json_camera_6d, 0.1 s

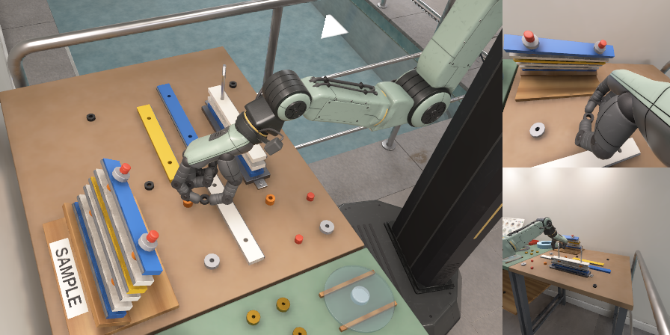R -92 68 918, -13 89 44, -99 -15 0, 5, tips 22 38 128, 24 71 130, 8 53 78, -14 51 69. Base. Camera 812, 9 -65 -75
{"arm": {"position": [-0.092, 0.068, 0.918], "rotation": [-0.066, 0.438, -0.896, -0.989, -0.148, 0.001], "gripper": 0.005, "thumb": [0.022, 0.038, 0.128], "index": [0.024, 0.071, 0.130], "middle": [0.008, 0.053, 0.078], "ring": [-0.014, 0.051, 0.069]}, "base": [0.000, 0.000, 0.000]}

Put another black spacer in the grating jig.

{"arm": {"position": [-0.063, 0.015, 0.914], "rotation": [0.011, 0.449, -0.894, -0.996, -0.077, -0.051], "gripper": 0.000, "thumb": [0.023, 0.040, 0.128], "index": [0.025, 0.067, 0.128], "middle": [0.008, 0.053, 0.078], "ring": [-0.013, 0.051, 0.069]}, "base": [0.000, 0.000, 0.000]}
